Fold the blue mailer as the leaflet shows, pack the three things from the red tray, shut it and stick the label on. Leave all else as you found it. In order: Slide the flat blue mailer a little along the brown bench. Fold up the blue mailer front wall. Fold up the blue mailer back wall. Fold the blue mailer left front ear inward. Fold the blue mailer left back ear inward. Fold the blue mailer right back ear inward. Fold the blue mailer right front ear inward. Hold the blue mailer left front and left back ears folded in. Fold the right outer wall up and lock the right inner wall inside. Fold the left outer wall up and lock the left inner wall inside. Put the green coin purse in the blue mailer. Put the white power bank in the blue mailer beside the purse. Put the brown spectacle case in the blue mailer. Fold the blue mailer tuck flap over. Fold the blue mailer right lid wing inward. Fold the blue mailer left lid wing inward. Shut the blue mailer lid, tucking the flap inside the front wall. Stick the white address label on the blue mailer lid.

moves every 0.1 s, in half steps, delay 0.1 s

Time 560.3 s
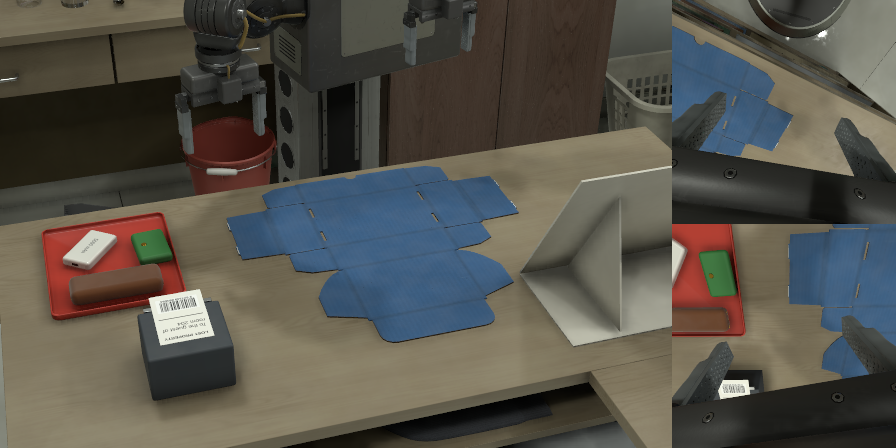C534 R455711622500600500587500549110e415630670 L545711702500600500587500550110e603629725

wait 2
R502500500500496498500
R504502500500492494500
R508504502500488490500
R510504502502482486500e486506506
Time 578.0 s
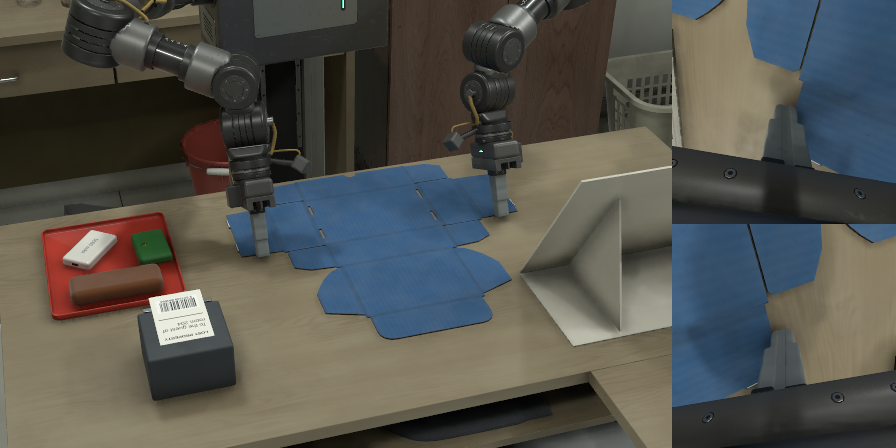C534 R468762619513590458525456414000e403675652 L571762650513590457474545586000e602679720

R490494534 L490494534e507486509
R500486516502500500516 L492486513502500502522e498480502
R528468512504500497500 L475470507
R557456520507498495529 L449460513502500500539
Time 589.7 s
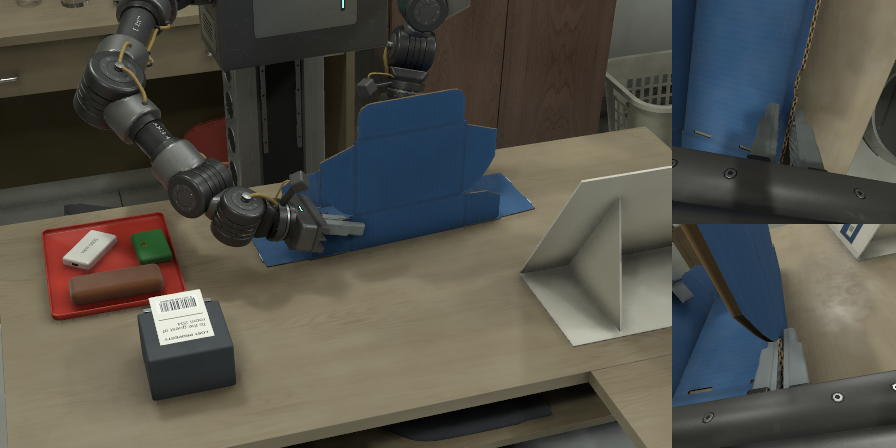C534 R509752625589531533535497406002e406702651 L523753671484591463466530589019e587662713

L501494504500502498500
L506468513
L509444523
L509452521
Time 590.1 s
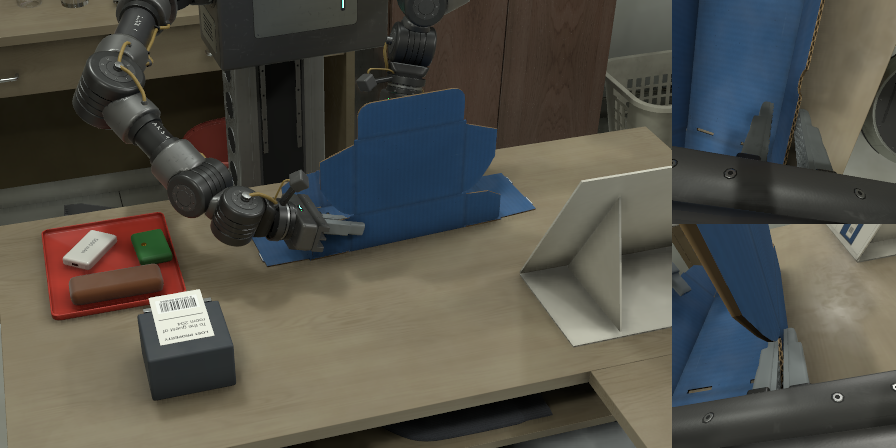C534 R509752625590531532535497406002e405702651 L524749672484591463468531589022e587660714

L503480510
hold
L500502498500498500500
L500500500
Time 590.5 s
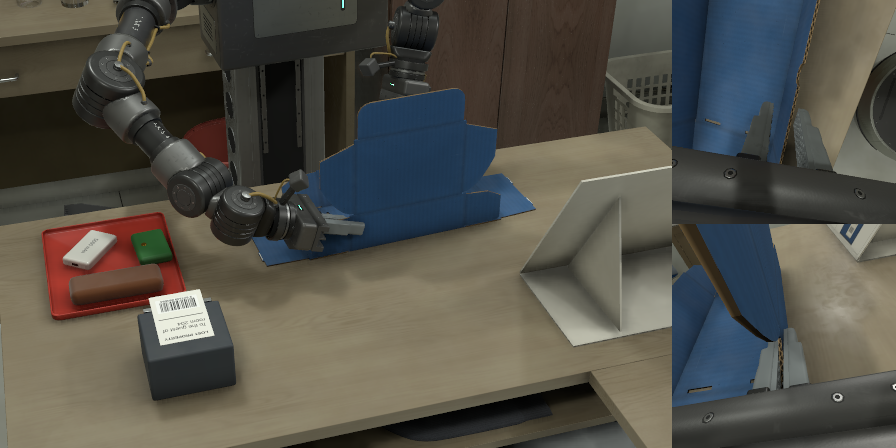C534 R509752625590531532535497406002e405702651 L525745674484591463467531589022e589656717

hold
hold
hold
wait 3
L512496516501506522506
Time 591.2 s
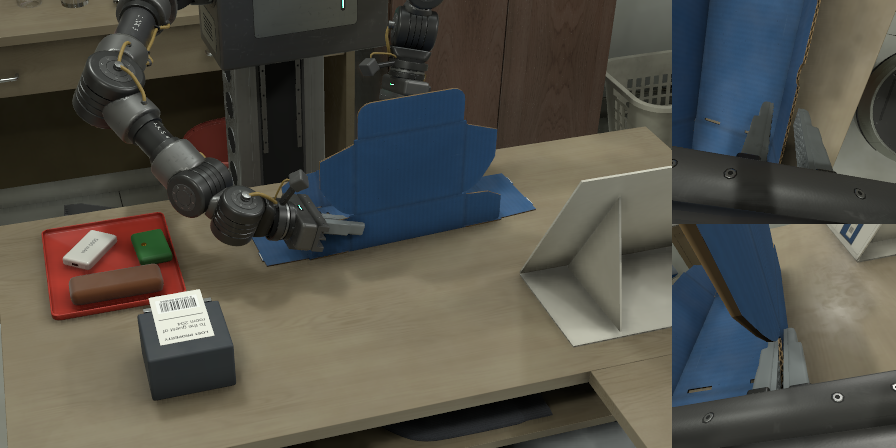C534 R509752625590531532535497406002e405702651 L525745674485591462467531589022e589655716

L524492531500510542513
L538488541500512557500e655582616
L540486541498514557507
L538490541498512559500
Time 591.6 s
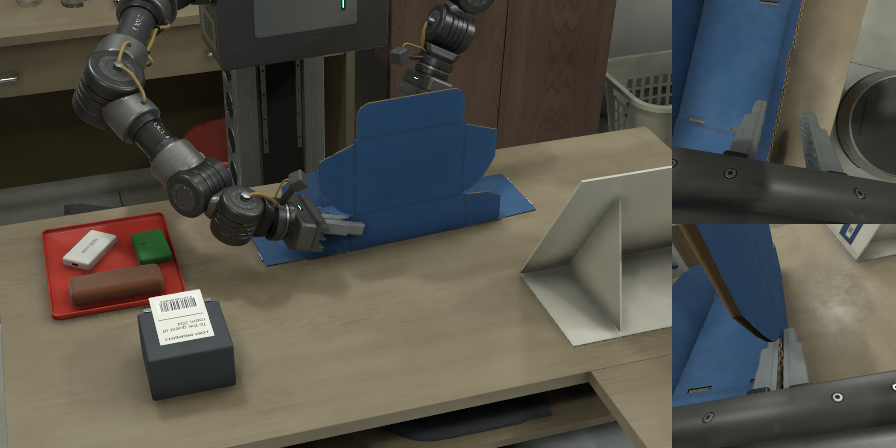C534 R509752625590531532535497406002e405702651 L530743680458583464465522591042e608665729

L540496539498510559506
L548504540498508559500
L552508541496506557506
L552512541495504555500
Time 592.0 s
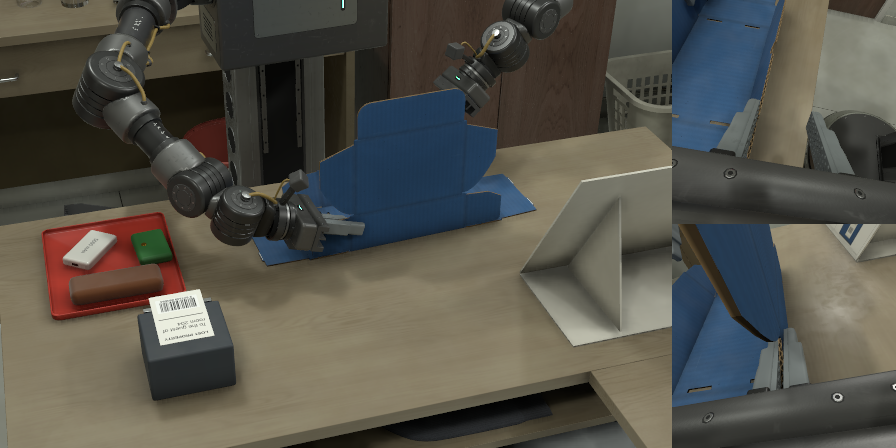C534 R509752625590531532534497406002e405702651 L538743688427559467465509593054e627684756

L546518540497504551503
L529538538497504537500
L514556528499502522500e501540524
L507544481499500510500e493524475
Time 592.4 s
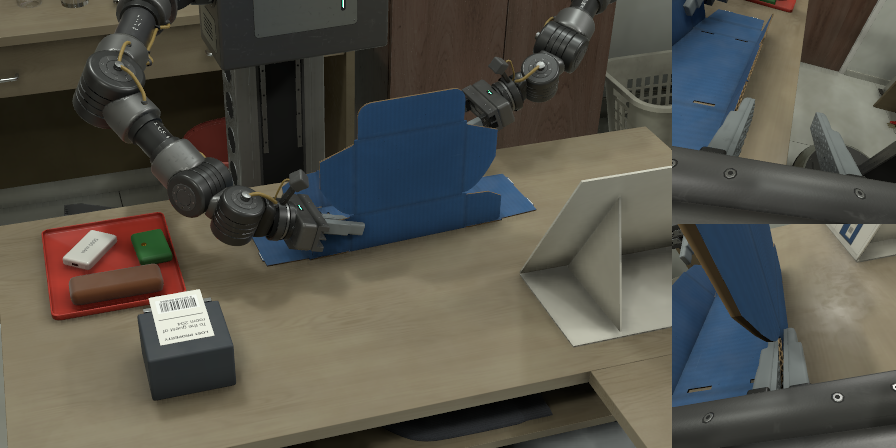C534 R509752625590531532534497406002e405702651 L546748696412533467466501594057e632698774

L509520432
L503502415
L490500425
L476498441
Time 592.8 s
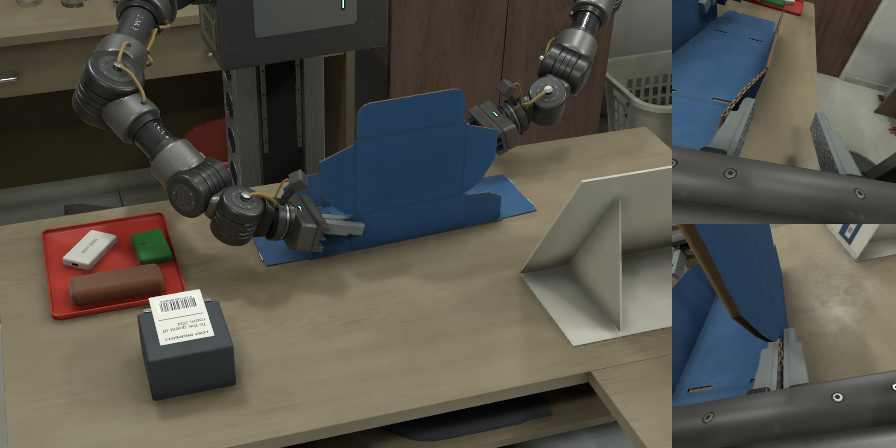C534 R509752624590531532534497406002e405702651 L547752685411531467466500594057e630701766

L465498452
L459500465
L456502476500500500477
L467506482
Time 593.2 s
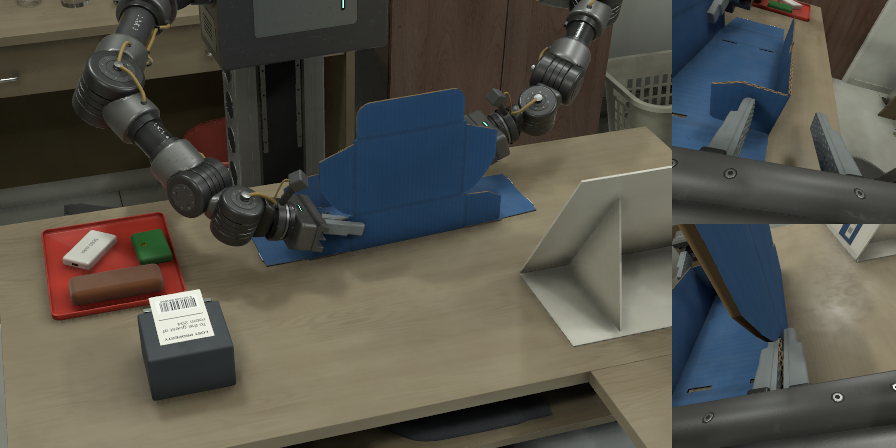C534 R509752625590531532535497406002e405702651 L541752676411531467466500594057e627703756

L478508485500500500460
L488508484500500500460
L492502487500500500495
L507500495
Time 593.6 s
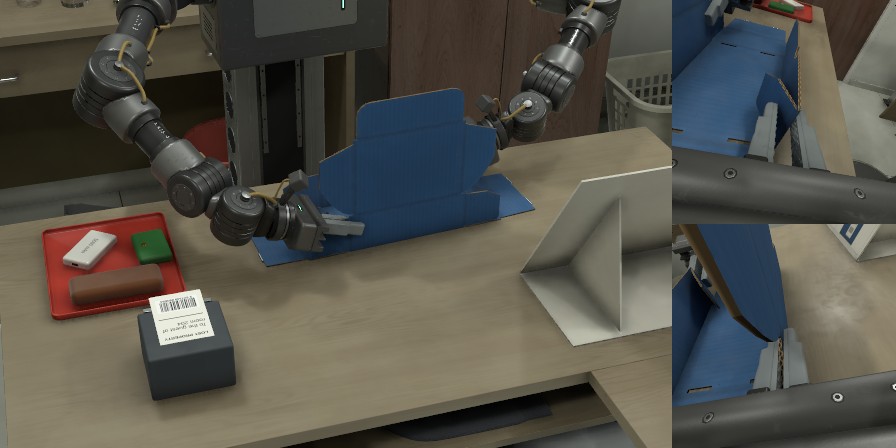C534 R509752625590531532535497406002e405702651 L536753673411531467466500594008e624705751

L527496506500500500526
L558496512
L584498509500496500514
L594500481500492500500
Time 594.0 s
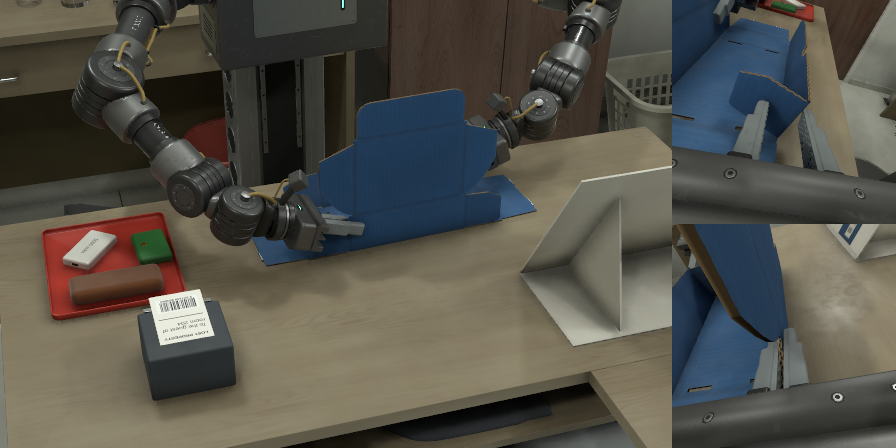C534 R509752625590531531534497406002e405702651 L544753674411531467465501594037e626704754

L592500451500488500506
L588500432500486500500e494496485
L585500426502484500500e490496473
L576500419500486500500
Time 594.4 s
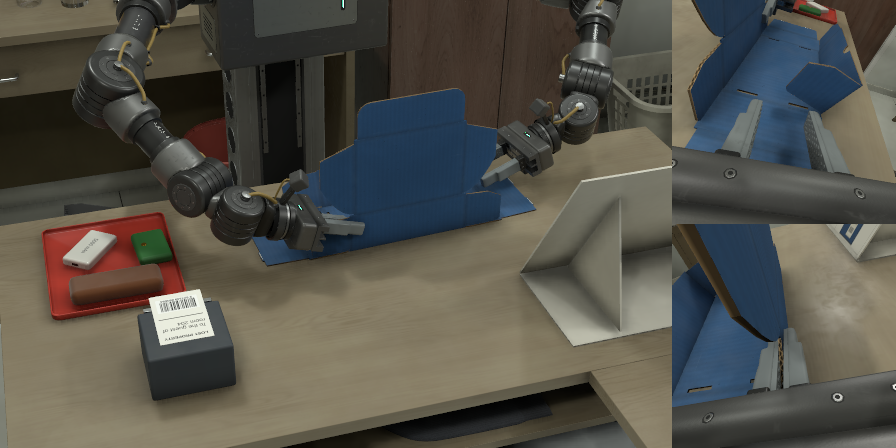C534 R509752625590531532535497406002e405702651 L563753665414531459457500590043e627703756

L563502411500488500500
L549502400500488500500
L539502398500490500503
L519502415500492500500
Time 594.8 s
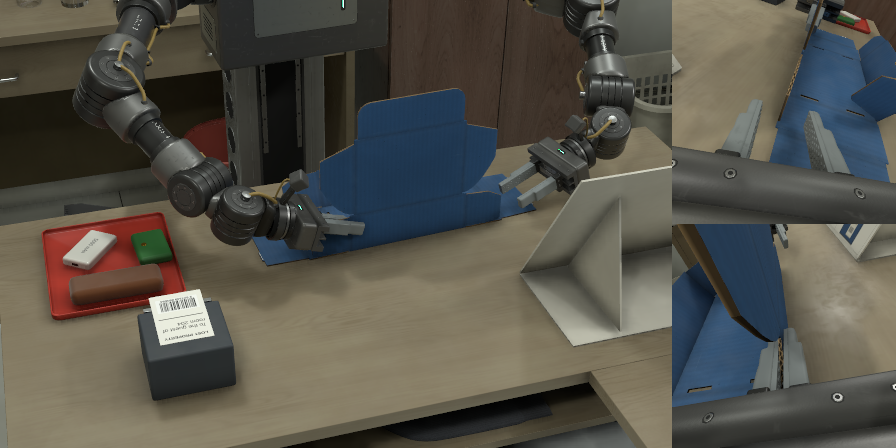C534 R509752625590531532535497406002e405702651 L575753647417531453450500587043e622704746

L498504438500492500500
L473502463
L457500484
L450500515
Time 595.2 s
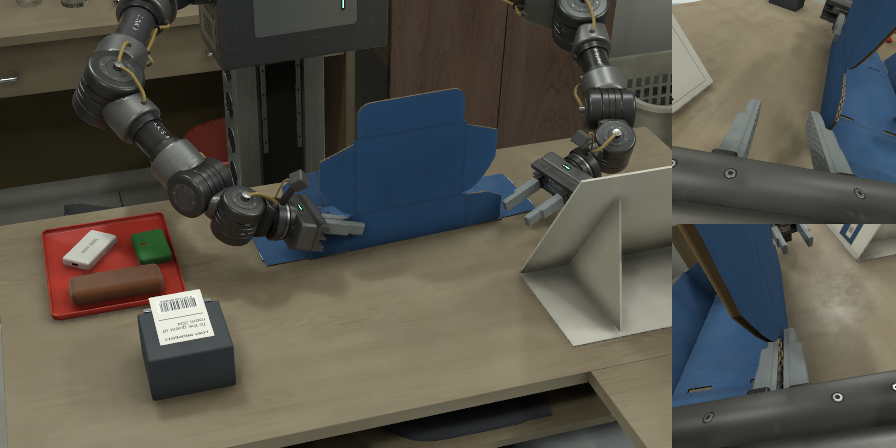C534 R509752625590531532535497406002e405702651 L574753636419531450447500585046e615707735

L451500541500502498500
L454500547500510498500
L450500535500518500500
L442500518500524502500
